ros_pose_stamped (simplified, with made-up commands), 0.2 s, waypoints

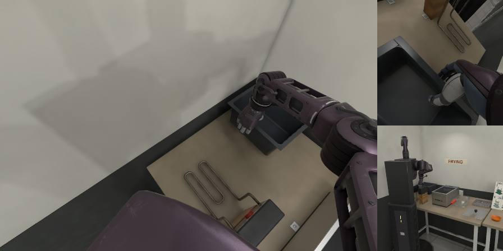R 528 51 110, 46 -10 -88, -87 16 -47, 49, tips 13 9 104, 17 71 105, 4 71 105, -10 70 102, -23 71 92. Base. Head 36 59. Camera 107 39 675, 42 31 -85, 59 -81 0
pose: {position: {x: 0.5278, y: 0.0512, z: 0.1103}, orientation: {x: -0.620, y: 0.746, z: -0.191, w: 0.148}}
gripper: {position: 0.0490}
thumb: {thumb_x: 0.0128, thumb_y: 0.0090, thumb_z: 0.1045}
index: {index_x: 0.0175, index_y: 0.0708, index_z: 0.1055}
middle: {middle_x: 0.0035, middle_y: 0.0705, middle_z: 0.1052}
ring: {ring_x: -0.0103, ring_y: 0.0704, ring_z: 0.1022}
little: {little_x: -0.0229, little_y: 0.0712, little_z: 0.0920}
base: {forward: 0.0000, left: 0.0000, turn_left: 0.000}
head: {pan: 0.629, tilt: 1.021}

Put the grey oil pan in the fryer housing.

pose: {position: {x: 0.5277, y: 0.0514, z: 0.1105}, orientation: {x: -0.620, y: 0.746, z: -0.191, w: 0.149}}
gripper: {position: 0.0411}
thumb: {thumb_x: 0.0128, thumb_y: 0.0131, thumb_z: 0.1045}
index: {index_x: 0.0175, index_y: 0.0658, index_z: 0.1055}
middle: {middle_x: 0.0035, middle_y: 0.0655, middle_z: 0.1052}
ring: {ring_x: -0.0103, ring_y: 0.0654, ring_z: 0.1022}
little: {little_x: -0.0229, little_y: 0.0672, little_z: 0.0920}
